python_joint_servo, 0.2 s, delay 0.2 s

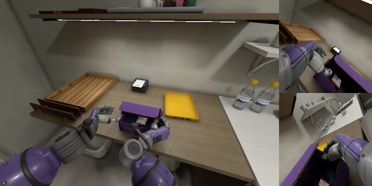R joints 21 -1 -41 99 -71 -94 155, 477 -115 113, 95 -16 -25, -17 -99 -2, 0, tips 16 40 124, 21 54 125, 4 54 125, -12 53 121. L joints 29 48 -42 125 -5 -45 129, 485 99 157, 51 -76 -40, -84 -55 -4, 56, tips 15 -11 125, 21 -82 125, 4 -82 125, -12 -83 122. Torso joints 528. Base. Camera 106 -3 532, 82 -3 -57, -4 -100 0
right.servo_j([0.364, -0.012, -0.714, 1.735, -1.245, -1.637, 2.700])
right.gripper.move(0.000)
right.move_thumb(0.016, 0.040, 0.124)
right.move_index(0.021, 0.054, 0.125)
right.move_middle(0.004, 0.054, 0.125)
right.move_ring(-0.012, 0.053, 0.121)
left.servo_j([0.504, 0.842, -0.734, 2.181, -0.085, -0.790, 2.257])
left.gripper.move(0.056)
left.move_thumb(0.015, -0.011, 0.125)
left.move_index(0.021, -0.082, 0.125)
left.move_middle(0.004, -0.082, 0.125)
left.move_ring(-0.012, -0.083, 0.122)
torso.move(0.528)
base.move(0.000, 0.000, 0.000)

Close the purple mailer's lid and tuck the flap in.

right.servo_j([0.365, -0.013, -0.713, 1.734, -1.243, -1.636, 2.700])
right.move_thumb(0.016, 0.046, 0.122)
right.move_index(0.020, 0.049, 0.124)
right.move_middle(0.004, 0.050, 0.123)
left.servo_j([0.888, 1.006, -0.909, 2.237, 0.331, -0.884, 1.790])
left.move_thumb(0.015, -0.012, 0.125)
left.move_ring(-0.012, -0.083, 0.121)
